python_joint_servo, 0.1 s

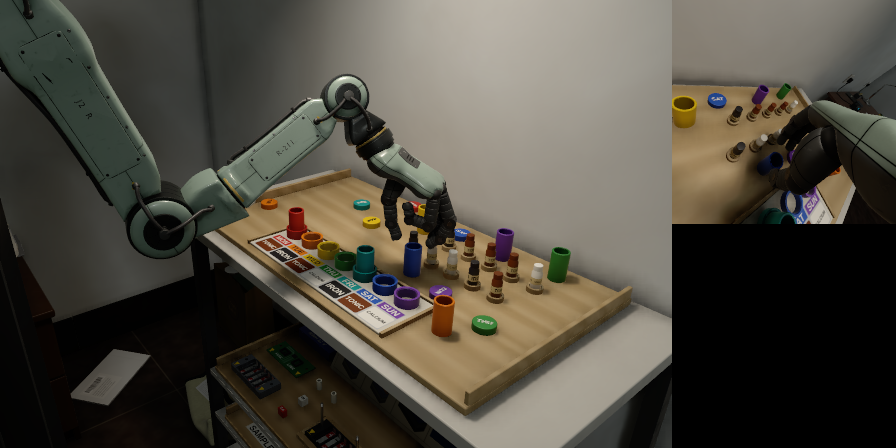R joints -22 15 110 -22 -94 31, 612 154 94, 0 0 -100, 96 -28 0, 43, tips 19 25 149, 30 87 150, 9 87 150, -13 48 79. Torso joints 613. Base. Camera 485 -733 528, -1 90 -43, 100 1 0
arm.servo_j([-0.392, 0.253, 1.915, -0.387, -1.633, 0.547])
arm.gripper.move(0.043)
arm.move_thumb(0.019, 0.025, 0.149)
arm.move_index(0.030, 0.087, 0.150)
arm.move_middle(0.009, 0.087, 0.150)
arm.move_ring(-0.013, 0.048, 0.079)
torso.move(0.613)
base.move(0.000, 0.000, 0.000)

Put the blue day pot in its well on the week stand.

arm.servo_j([-0.391, 0.250, 1.912, -0.386, -1.627, 0.547])
arm.gripper.move(0.042)
arm.move_thumb(0.019, 0.026, 0.149)
arm.move_index(0.030, 0.086, 0.150)
arm.move_middle(0.009, 0.086, 0.150)
arm.move_ring(-0.013, 0.049, 0.079)
